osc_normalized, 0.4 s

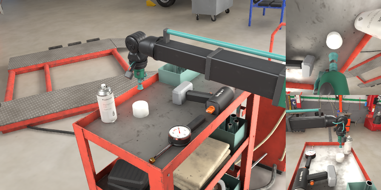R 664 586 930, 4 3 -100, 25 97 4, 40. Camera -344 645 1468, 87 -6 -49, -12 -99 -9

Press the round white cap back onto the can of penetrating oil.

[0.011, 0.041, -0.216, -0.039, 0.058, 0.062, -1.00]
